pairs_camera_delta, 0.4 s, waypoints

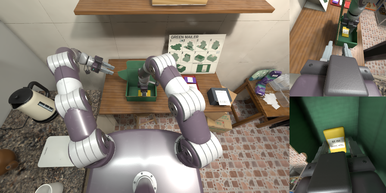R -3 -32 906, 1 50 87, 2 -87 50, 66. L -221 -175 791, 83 29 48, 0 86 -51, 34. Base. Head 0 60. Camera 790, 0 -50 -87

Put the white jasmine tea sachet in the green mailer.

R: position x=+18 y=-45 z=-87 | L: position x=+0 y=+0 z=+0 | base forward=+0 left=+0 turn_left=+0.0
